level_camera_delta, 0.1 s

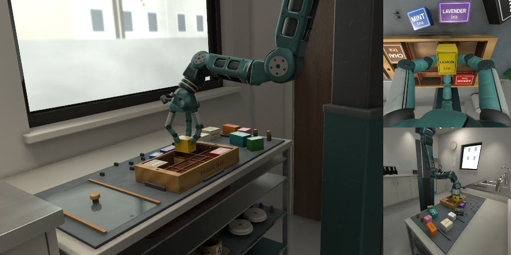R -33 275 1052, -1 100 1, 94 1 34, 41, tips 0 -30 152, 26 15 152, -24 14 151. Base. Camera 381, -1 22 97, 100 6 0

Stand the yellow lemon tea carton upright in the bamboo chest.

R500508500500500500485t500510496i490489495m508494496 B500500500
